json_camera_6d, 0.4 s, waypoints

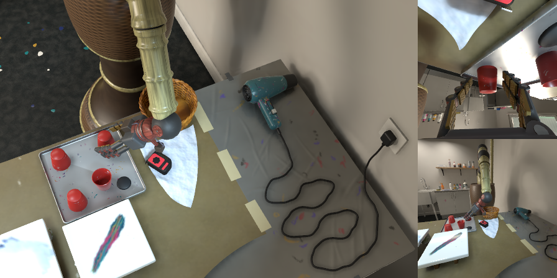R -314 3 1508, -71 15 68, -30 82 -49, 78. Base. Camera 1370, 5 -49 -87
{"arm": {"position": [-0.314, 0.003, 1.508], "rotation": [0.633, 0.556, 0.538, -0.299, 0.818, -0.492], "gripper": 0.078}, "base": [0.000, 0.000, 0.000]}

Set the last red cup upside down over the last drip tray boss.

{"arm": {"position": [-0.296, -0.013, 1.469], "rotation": [0.645, 0.425, 0.635, -0.154, 0.886, -0.437], "gripper": 0.078}, "base": [0.000, 0.000, 0.000]}
